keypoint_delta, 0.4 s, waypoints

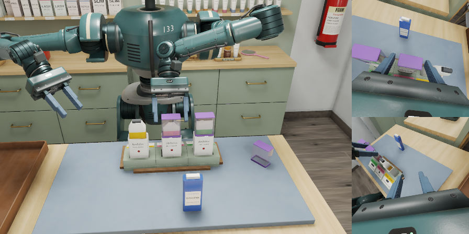R -294 404 702, 64 62 -45, -57 0 -82, 43. L -17 452 729, 5 72 -70, -100 0 -7, 77. Base. Camera 640, 0 52 85, 100 0 0

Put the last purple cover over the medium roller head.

R500500500 L541453493484498506484498488 B500500500
